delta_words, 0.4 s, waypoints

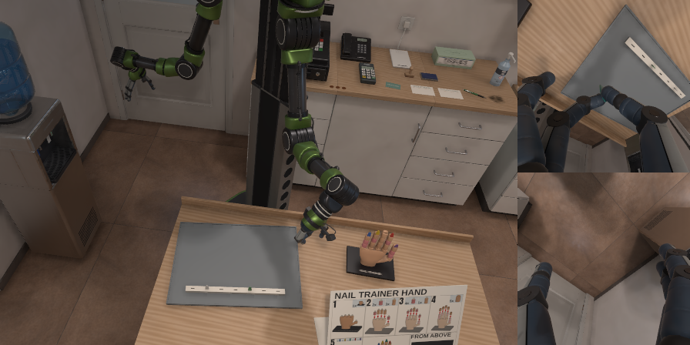R -530 1214 1740, 0 100 0, -72 0 -69, 126, tips 0 -75 146, 12 74 147, -12 74 147. L 219 1086 772, -11 99 5, -82 -6 -56, 24, tips 0 6 144, 12 -66 147, -12 -4 144. Base. Camera 2182, 4 71 70, 100 -6 0

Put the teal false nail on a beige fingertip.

R right 0 L right 179 up 18 away 32 tipaway 1 cw 2 tipright 3 close 15t500497499i500500500m500504498 B500500500
